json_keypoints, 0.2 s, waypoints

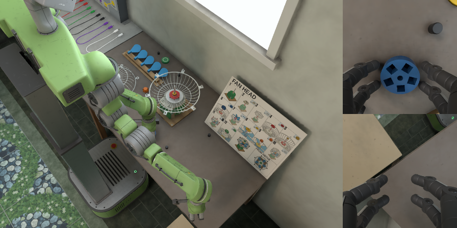R 121 -669 98, 0 1 -100, 56 83 1, 36, tips 19 -26 147, 18 26 146, -18 26 147, -18 -26 147. L 232 -237 16, 0 0 -100, 64 77 0, 64, tips 19 40 147, 18 -40 146, -18 -40 147, -18 40 147. Base. Camera -165 -854 1350, 35 40 -84, 75 -66 0
{"right": {"points": [121.2, -669.9, 218.4, 105.8, -692.3, 98.2, 137.1, -646.1, 98.5], "thumb": [18.8, -26.2, 147.0], "index": [18.4, 25.6, 146.3], "middle": [-18.4, 25.9, 146.7], "ring": [-18.4, -26.0, 146.6]}, "left": {"points": [231.5, -236.6, 136.4, 258.4, -204.5, 16.4, 205.1, -268.8, 16.3], "thumb": [18.7, 39.8, 146.8], "index": [18.4, -39.7, 146.4], "middle": [-18.4, -40.0, 146.5], "ring": [-18.4, 39.9, 146.5]}, "base": [0.0, 0.0, 0.000]}

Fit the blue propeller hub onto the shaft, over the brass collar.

{"right": {"points": [121.3, -669.7, 218.5, 105.7, -692.2, 98.3, 137.1, -646.0, 98.6], "thumb": [18.8, -26.0, 147.0], "index": [18.4, 25.5, 146.3], "middle": [-18.4, 26.2, 146.9], "ring": [-18.4, -25.4, 146.7]}, "left": {"points": [231.8, -236.1, 135.7, 257.4, -205.8, 15.7, 206.8, -266.9, 15.7], "thumb": [18.7, 36.8, 146.9], "index": [18.4, -36.7, 146.4], "middle": [-18.4, -37.0, 146.5], "ring": [-18.4, 36.9, 146.5]}, "base": [-0.1, 0.0, 0.000]}
